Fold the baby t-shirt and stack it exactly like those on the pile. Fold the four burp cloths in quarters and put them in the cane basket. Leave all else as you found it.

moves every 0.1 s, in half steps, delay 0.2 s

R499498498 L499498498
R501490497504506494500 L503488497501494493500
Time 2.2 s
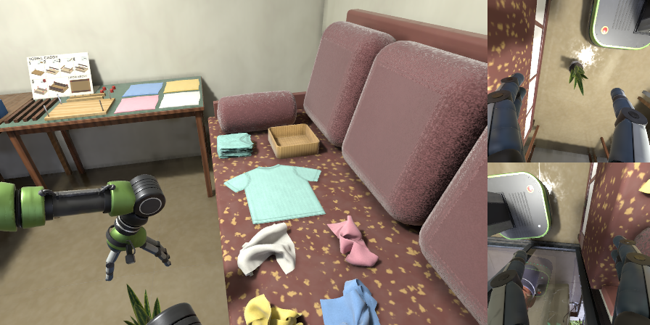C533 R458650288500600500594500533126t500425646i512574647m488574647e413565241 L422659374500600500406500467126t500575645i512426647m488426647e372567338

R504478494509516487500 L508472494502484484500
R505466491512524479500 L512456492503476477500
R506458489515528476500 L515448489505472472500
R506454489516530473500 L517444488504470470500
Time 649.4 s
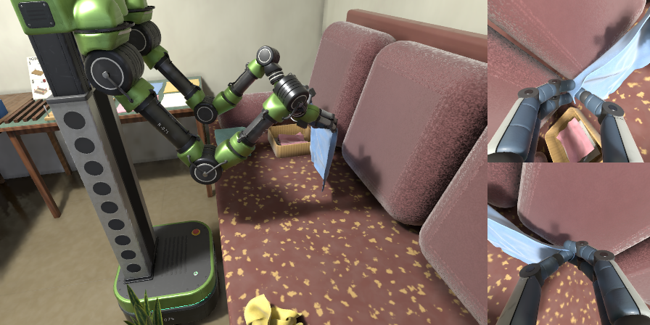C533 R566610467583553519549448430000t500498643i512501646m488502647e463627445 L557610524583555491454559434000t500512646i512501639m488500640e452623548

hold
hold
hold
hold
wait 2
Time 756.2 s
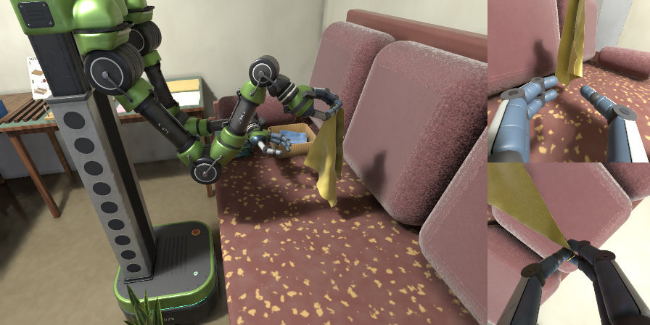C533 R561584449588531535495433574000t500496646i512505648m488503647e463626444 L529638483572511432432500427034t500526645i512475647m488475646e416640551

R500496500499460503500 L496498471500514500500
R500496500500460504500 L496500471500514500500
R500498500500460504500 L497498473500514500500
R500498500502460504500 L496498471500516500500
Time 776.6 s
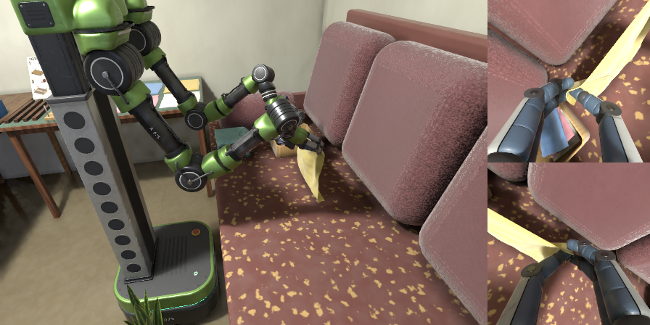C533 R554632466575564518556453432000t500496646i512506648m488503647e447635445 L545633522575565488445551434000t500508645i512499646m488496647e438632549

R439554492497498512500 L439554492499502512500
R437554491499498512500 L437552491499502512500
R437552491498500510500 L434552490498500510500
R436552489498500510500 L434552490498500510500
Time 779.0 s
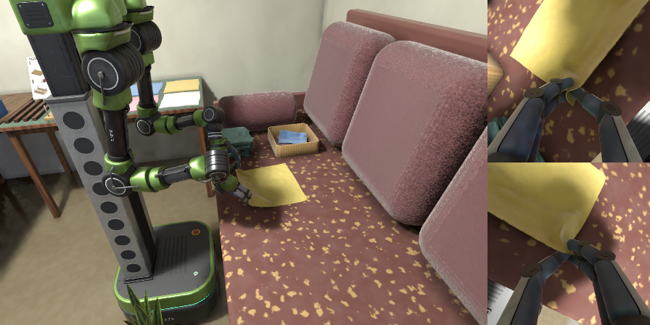C533 R490674456554583515568468434000t500496646i512506648m488503647e388639449 L481674512558580485434536434000t500508645i512499646m488496647e380640560

hold
hold
hold
hold
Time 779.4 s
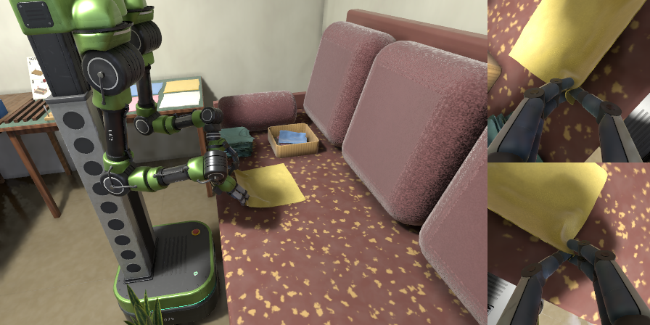C533 R489674456553584515568469434000t500496646i512506648m488503647e388639449 L480674512558580485434536434000t500508645i512499646m488496647e380640561

hold
R499500498
hold
hold
R498500501
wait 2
R521484508499500498500 L518484505501500502500
R545470512 L538470511502500504500
R564458519501500497500 L556458516504500505500
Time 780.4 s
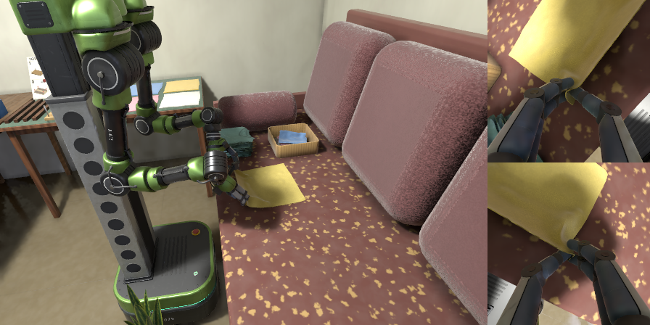C533 R489674456553584515568469434000t500496646i512506648m488503647e389639449 L480674512558580485434536434000t500508645i512499646m488496647e381640560

R571458521501500497500 L564456519504498505500
R573466522500500500500 L566466519506500504500
R575478521 L566478520504500505500
R578486522499500503500 L568488520505500506500
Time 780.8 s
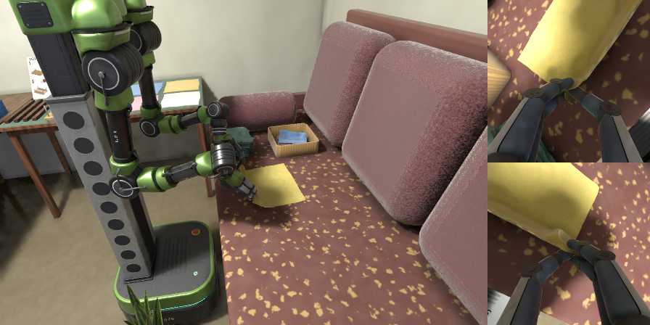C533 R499668458554583515568468434000t500496646i512506648m488503647e400641446 L489668514556582487433536435000t500508645i512499646m488496647e392642556

R578492522498500505500 L568492520505500506500
R578494522498500505500 L568492520505500506500
R575496521496500506500 L568494520505502506500
R571504521496500506500 L563504518503502507500
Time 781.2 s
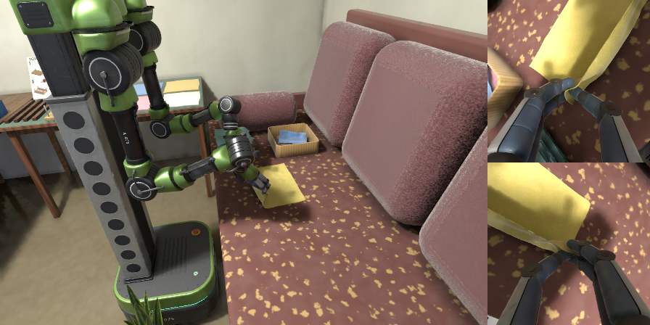C533 R512666462552584514568469434000t500496646i512506648m488503647e415642445 L500666517554584489432535436000t500508645i512499646m488496647e404641553

R564512519497500508500 L558514517504502509500
R561520518497500508500 L555522515504502509500
R558524517498500510500 L553524515504502509500
R558526517496500511500 L553526515502502510500
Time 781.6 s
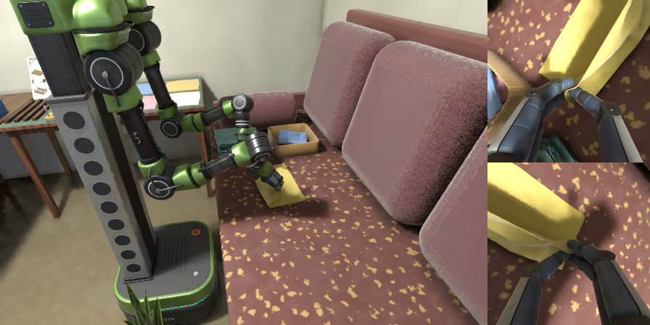C533 R522667465549586513570470435000t500496646i512506648m488503647e425641445 L510667520550586490430534437000t500508645i512499646m488496647e413640552

R558526517496500511500 L550528514502502510500
R553532515498500510500 L548534513502502510500
R548540513498502510500 L541540512504502509500
R543546511499502512500 L538544511504502509500
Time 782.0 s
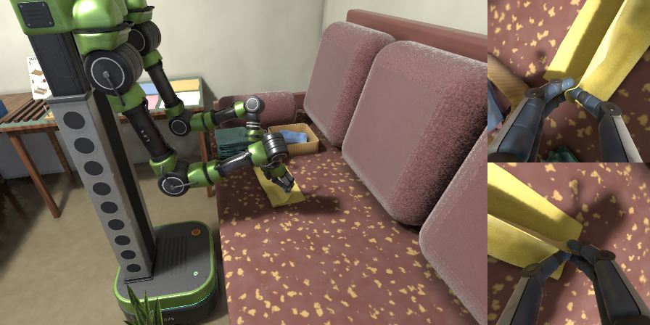C533 R533672468543590511571473435000t500496646i512506648m488503647e439638447 L520672522544589491427530439000t500508645i512499646m488496647e425637550

R538544511499502512500t500515492i500485493m500488494 L534544511504502509500
R527530507t500517491i500483492m500486493 L524532509
R513516505t500516491i500484492m500487493
Rt500513493i500486493m500489494
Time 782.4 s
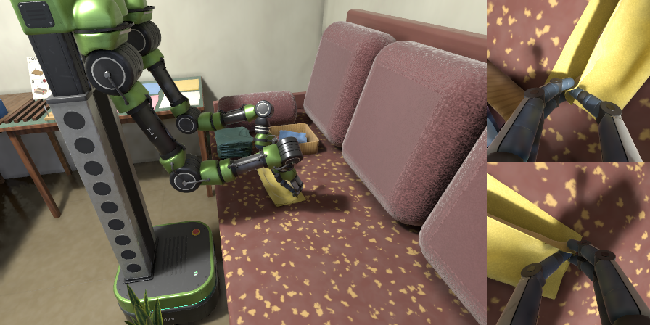C533 R540679469538592510572477435000t500496646i512506648m488503647e446635447 L525679524540591492425528440000t500508645i512499646m488496647e431635550

Rm500489495
hold
hold
Rt500510495i500489495m500492496 L500500500t500478487i500516491m500518490
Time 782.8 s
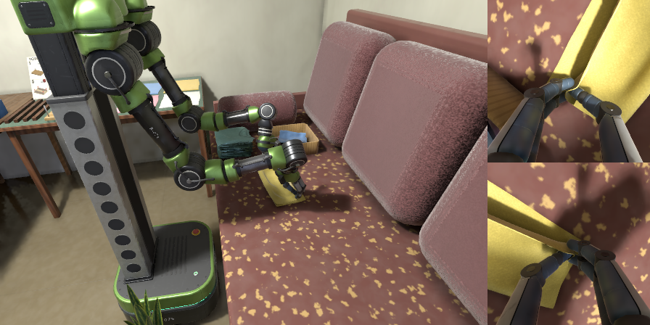C533 R541681470537593510573478435000t500496646i512506648m488503647e448634448 L527681525539592493424527441000t500508645i512499646m488496647e433634550

Rt500496498i500502497m500505498 Lt500494495i500499497m500502496
Rt500482500i500513499m500517500 Lt500514500i500479501m500483500
Rt500476500i500518499m500522500 Lt500519501i500474501m500481500
Rt500479501i500520500m500520501 Lt500523502i500475501m500476501
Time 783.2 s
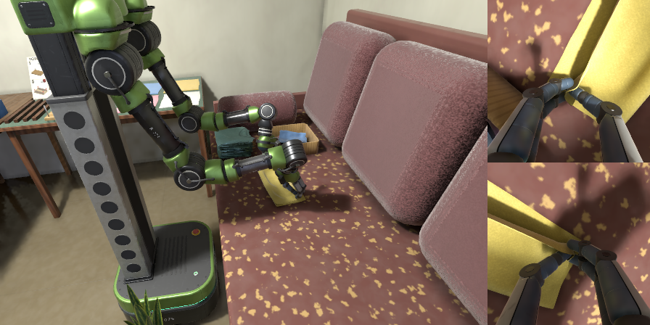C533 R542681470537593510573478435000t500491645i512509647m488508646e448634448 L527681525539592493424527441000t500509643i512494646m488493645e433634550

Rt500490500i500512500m500511500 Lt500512501i500487500m500486500
Li500495500m500493500
hold
hold
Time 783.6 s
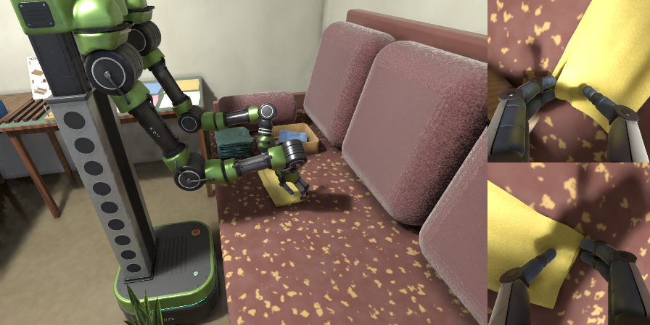C533 R542681470537593510573478435038t500472645i512527647m488527647e448634448 L527681525539592493424527441040t500529646i512472647m488472646e433634550

hold
Li500501500
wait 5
R498494501 L497494499
R498488501 L497488499
R498482501 L497480499
R498478501 L497478499
R497480499 L498480501
R497486499
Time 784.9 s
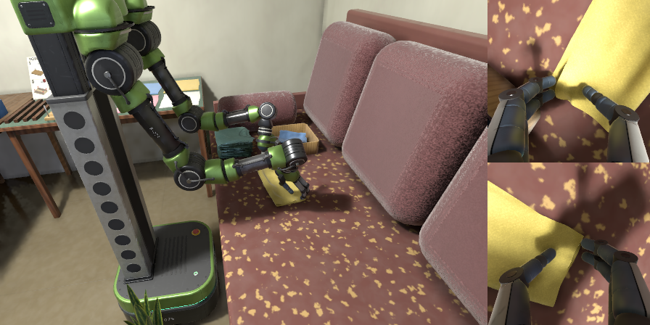C533 R541679470537593510573478435038t500472645i512527647m488527647e448634448 L527679524539592493424527441040t500529646i512472647m488472646e433634550

R497492499 L498492501
hold
hold
hold
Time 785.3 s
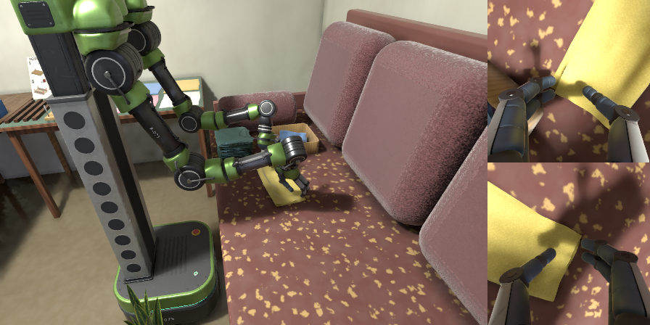C533 R541677470537593510573478435038t500472645i512527647m488527647e448634448 L527678524539592493424527441040t500529646i512472647m488472646e434634550

R482492515502508499500i500499500 L502494499498488505500t500499500i500501500
R467486528504516500500t500504499i500496499m500497499 L505492498495476513500m500501500
R455480540507520501500t500502500i500498500m500498500 L507488497492466517500
R449478543507522501500t500504499i500497499m500497499 L509488496491462519500
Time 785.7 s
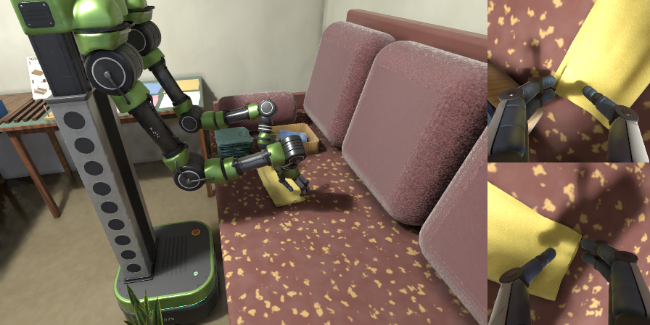C533 R540676471537592509570479432037t500473645i512526647m488527647e446635448 L527677524537593494427525437039t500529646i512473647m488472646e435633550

R450478545507522501500t500499500i500500501m500501500 L509486496493462519500
R447478544506522499500t500499500i500501500m500500501 L511486495493462519500
R447480544507522501500t500499501i500501500m500500501 L509486496491462519500
R447478544509522500500 L509486496491460519500
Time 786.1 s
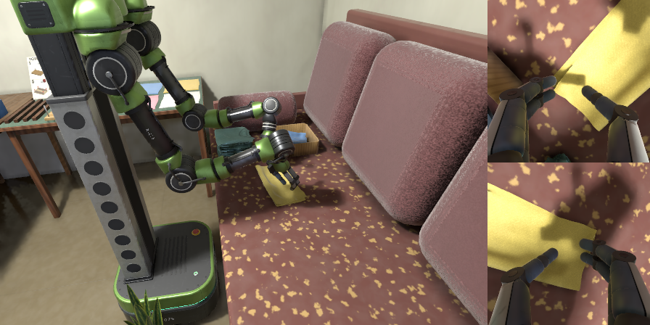C533 R532673478538592508561481423034t500474645i512525647m488526646e438638449 L529675524527596497440514422039t500529646i512473647m488473646e439631550

R449478543509522500500 L509488496491460519500
R448478545509522500500 L509486496493460519500
R448478545507522501500 L509486496493462519500
R449480547506522499500 L509488496494462520500
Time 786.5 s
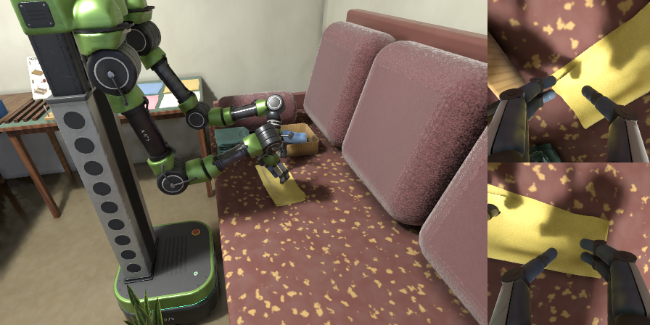C533 R525670485538592507552485416034t500474646i512525646m488525647e432639449 L530674523518598497455506411039t500529646i512473647m488473646e442630550

R456494557504522500500 L510496498496460520500
R465510568504522500500 L509506500499458518500
R472522579504522500500 L509512500501456517500
R474528584502520499500 L507516501504456518500
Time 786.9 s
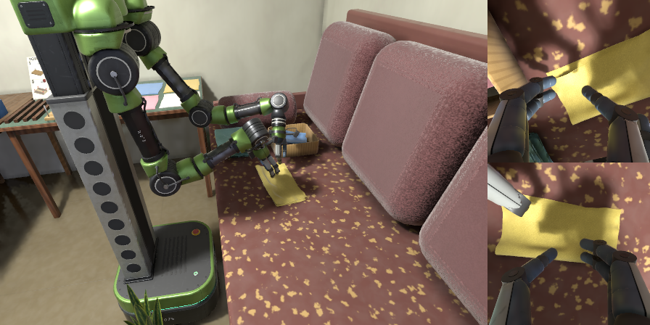C533 R517668494539592505540488409034t500474646i512525646m488525647e424641450 L532673523507600498479499402039t500529646i512473647m488473646e446627550

R473528587502520499500 L507516501504456518500
R473528587502520499500 L505518502506456517500
R473528587502522499500 L507516501506456517500
R475528581502520499500 L507514501505458515500
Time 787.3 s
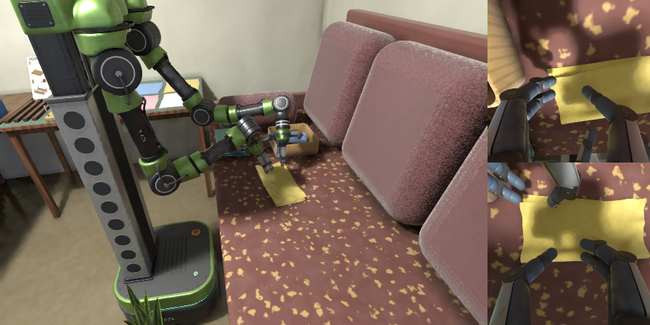C533 R513673508539592501529488405034t500474646i512525646m488525647e422641451 L533676523496600500504500400039t500529646i512473647m488473646e448626549

R481520559502514499500 L504510500503468512500
hold
hold
hold
